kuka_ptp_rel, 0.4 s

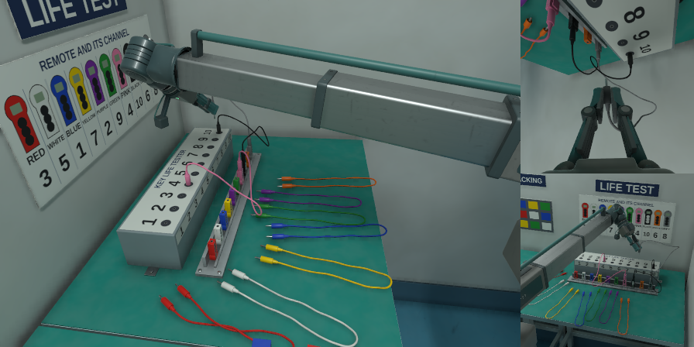R joints -76 96 249 249 -47 -105 95, 427 845 211, 64 -35 -68, 47 88 0, 11. Torso joints 579. Base. Camera -385 571 538, 83 15 -53, 16 -99 -4

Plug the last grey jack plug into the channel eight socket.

PTP_REL {A1 -0.52, A2 -3.10, A3 -5.5, A4 -5.5, A5 0.09, A6 4.87, A7 -0.51}
GRIP(5.8)
